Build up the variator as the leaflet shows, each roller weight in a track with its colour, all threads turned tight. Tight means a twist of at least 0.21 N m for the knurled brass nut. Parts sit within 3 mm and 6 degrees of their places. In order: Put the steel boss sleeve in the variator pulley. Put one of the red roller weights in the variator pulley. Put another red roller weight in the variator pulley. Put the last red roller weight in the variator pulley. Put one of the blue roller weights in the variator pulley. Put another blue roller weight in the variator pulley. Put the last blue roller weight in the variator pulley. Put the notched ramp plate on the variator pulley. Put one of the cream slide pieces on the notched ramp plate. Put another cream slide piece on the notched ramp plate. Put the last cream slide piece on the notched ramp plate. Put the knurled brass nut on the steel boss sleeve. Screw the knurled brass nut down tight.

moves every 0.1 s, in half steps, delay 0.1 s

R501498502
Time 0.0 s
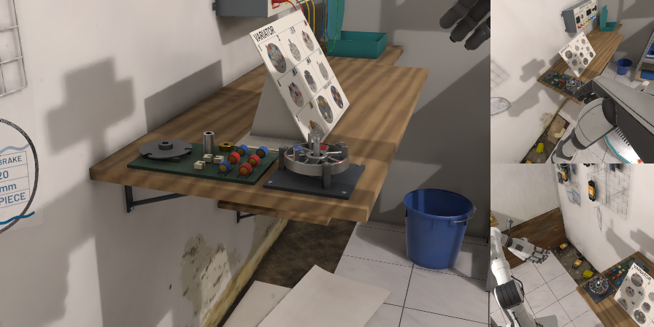C522 R574524434432571481499524597136t521485675i530648677m506649678r482650673l460647646e671473504

B500503500
B499511500
B498522500
B498533500
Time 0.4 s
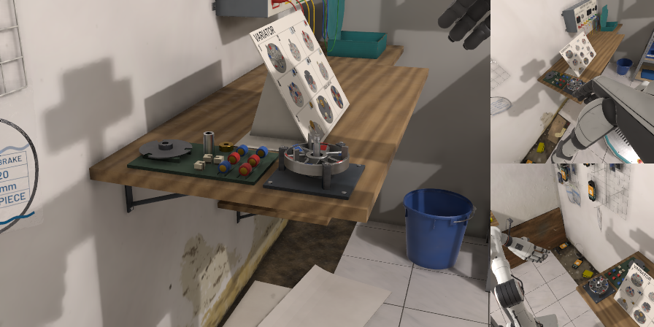C522 R572523432432570481498524597136t521485675i530648677m506649678r482650673l460647646e670473503

B497542500
B496550501
R501500502 B496557501
B496561500
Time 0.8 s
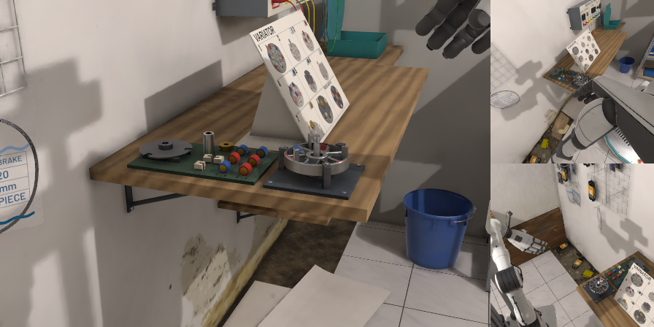C522 R559523416432570481498524597136t521485675i530648677m506649678r482650673l460647646e658473489

B495564500
B495564501
B496564501
B496562500
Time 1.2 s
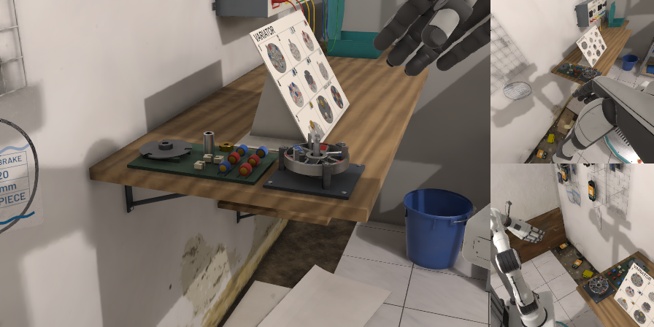C522 R541524394432571481498524597136t521485675i530648677m506649678r482650673l460647646e640473467

B496557500
B496550500
B497544501
B497536501
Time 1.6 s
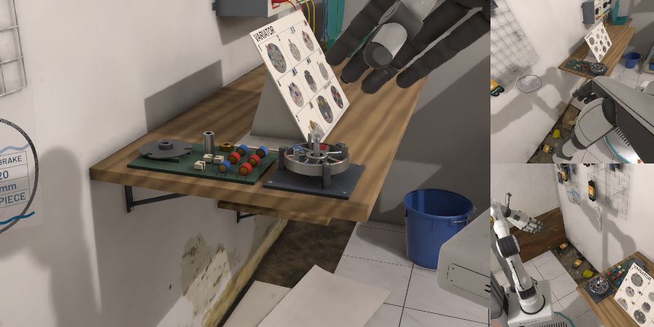C522 R526524376432571481498524597136t521485675i530648677m506649678r482650673l460647646e624473448

B498525500
B499514500
hold
hold
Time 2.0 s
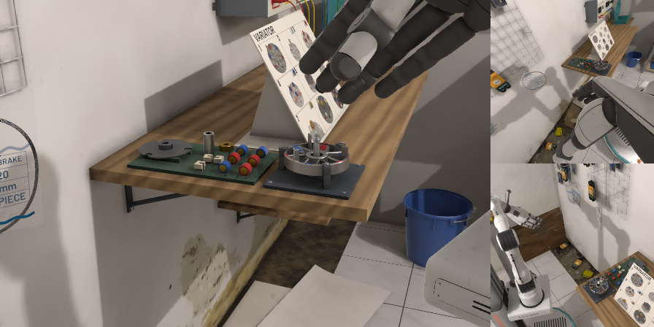C522 R520524368432571481498524597136t521484675i530648677m506649678r482650673l460647646e617473439

hold
hold
hold
hold
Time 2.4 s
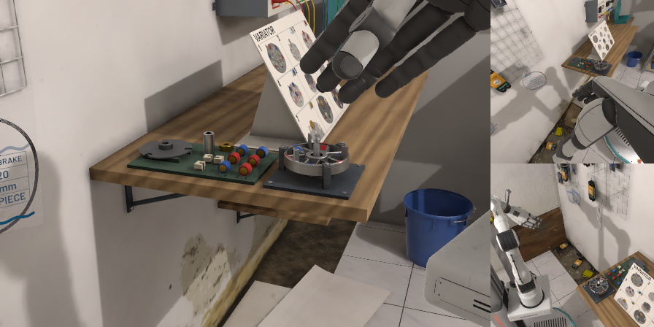C522 R520524368432571481498524597136t521484675i530648677m506649678r482650673l460647646e617473439

hold
E495500
E474500
E442500
E412500
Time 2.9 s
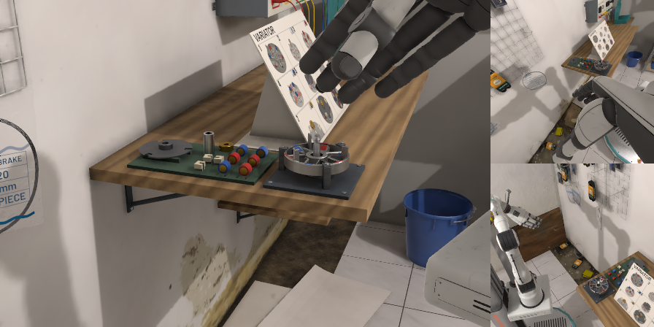C522 R520524368432571481498524597136t521484675i530648677m506649678r482650673l460647646e616473439

E395500
E397500
E418500
E451500
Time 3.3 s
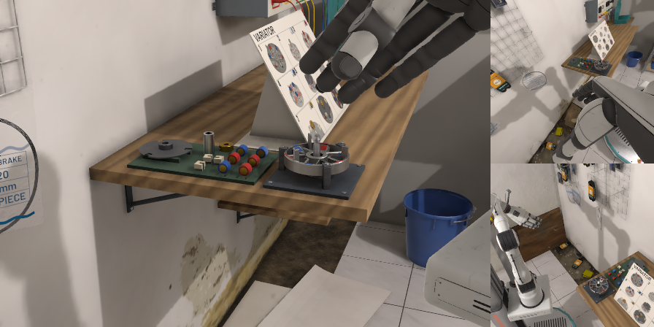C522 R520524368432571481498524597136t521484675i530648677m506649678r482650673l460647646e616473439

hold
hold
hold
hold
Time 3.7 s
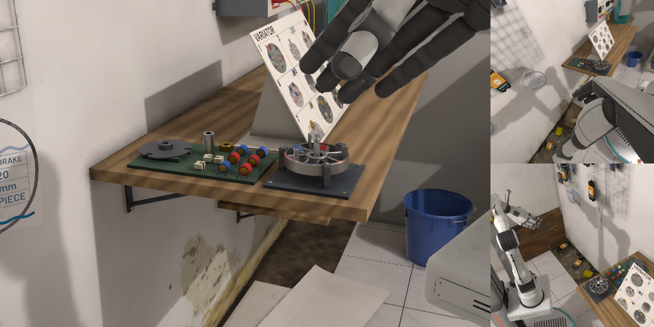C522 R520524368432571481498524597136t521484675i530648677m506649678r482650673l460647646e616473439

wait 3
Ri498500500m500486500r500495501
Ri495500500m500451489r500467498l502482507
Ri493500499m502424457r502420471l506440504
Ri494500499m503436437r503420436l510414471
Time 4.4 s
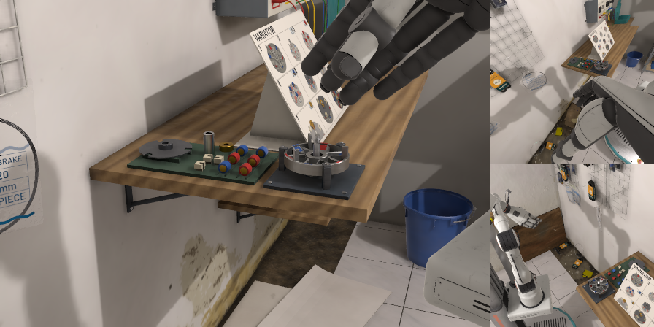C522 R520524368432571481498524597123t521485675i526648677m505609671r482622672l462632652e616473439

Rm503470451r502454431l507437435
Rm501493478r502489461l503476443
Rm500498491l500500471
Rm500500493r501500497
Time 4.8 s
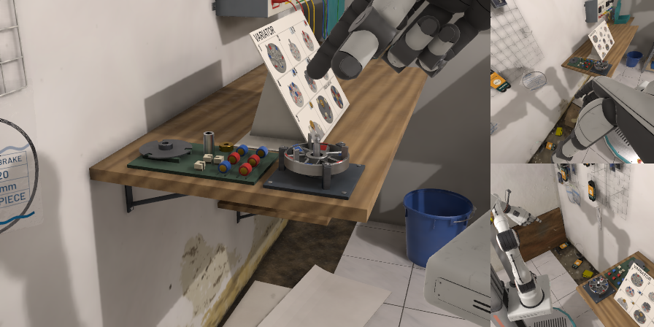C522 R520524368432571481498524597100t521484675i521648676m508562612r486556600l469555590e616473439

Rr500500497l501500497
R499498512t500503501i500490502r500501495
R497498541496504499500t500509501i500484502l500500499
R494498578491508499500t500511501i500483501
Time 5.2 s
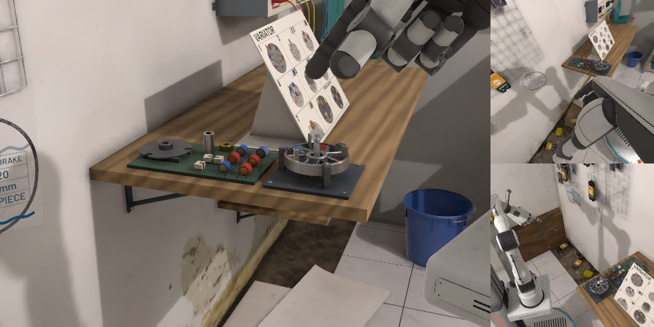C522 R519524370432571481498524597094t521486676i521641677m508562605r486557595l470555585e617473439

R489500606489512498500t500511500i500487500
R486506621489516498500t500512500i500487500
R486512625491520499500t500512500i500487500
R487516624494524498500t500513500i500487500
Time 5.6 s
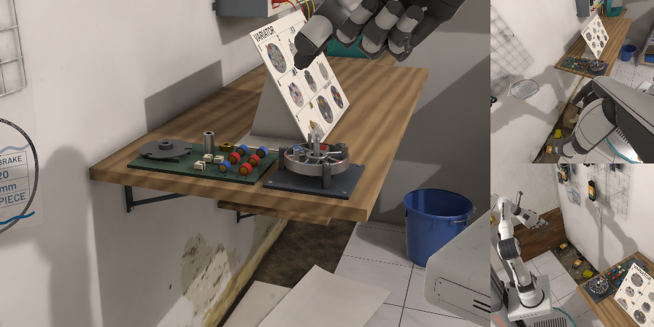C522 R516525396430569482510533594065t522505677i522619678m508562605r486557594l470555585e628475453

R487520624496526499500t500512500i500488500
R484522624498528499500t500511500i500488500
R484524624501528498500t500511500i500489500
R483524619501528498500t500511500i500495500
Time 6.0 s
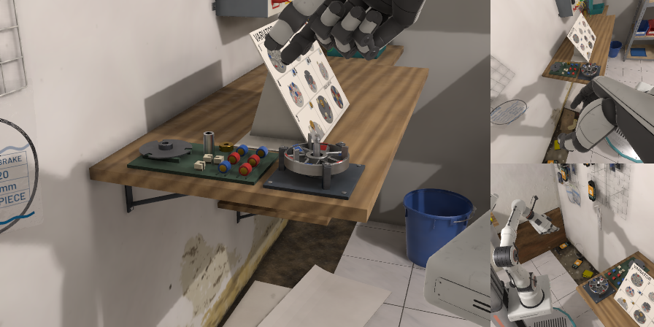C522 R513529420429570492525536590044t522518677i522605678m508562605r486557594l470555585e636476455

R483526619504528498500t500510500i500496500
R481526618507528497500t500510500
R480530619508528498500t500502499i500494499r500500499l501500499
R479530618509526497500t501510498i501485497m500500496r500500496l501501497
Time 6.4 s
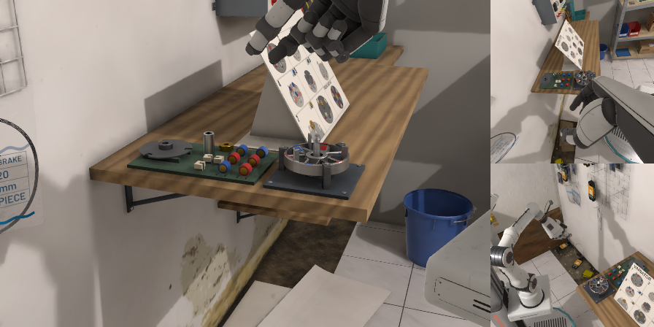C522 R508535447429571506542534584029t522531677i522600678m508562605r486557594l470555585e639476450

R479530618511524495500t500503500i499500500m500500501r499500500l500501500
R477530617511522495500t500506500i500498500m501500500r500500499l500500499
R476534619511520495500t499498501i499507501m500500502r500500502l500500502
R475536616510518492500i499504501m500500501
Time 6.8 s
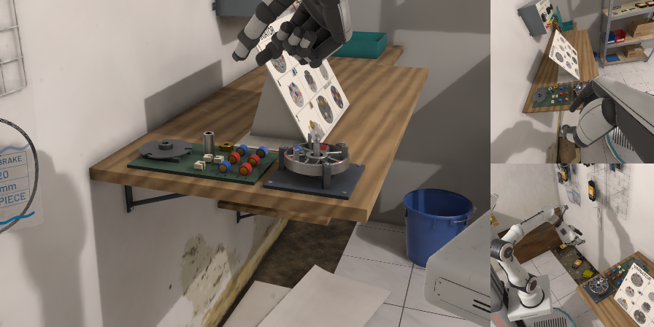C522 R503542473434572521556528578021t522536676i522595677m509562604r486557593l470556583e632475443

R476540614511514491500
R474544615511512491500
R475548613511510491500
R474554610511508488500
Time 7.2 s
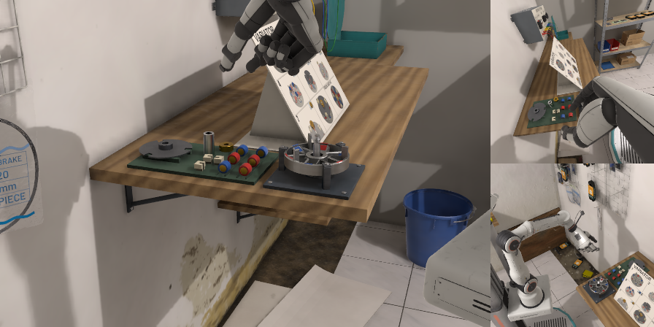C522 R498552499442575532565519574025t521534676i521599678m509562605r486557594l470556585e618473441

R474560608511504488500
R475566606509502489500
R476568600508500488500
R477576598506498487500
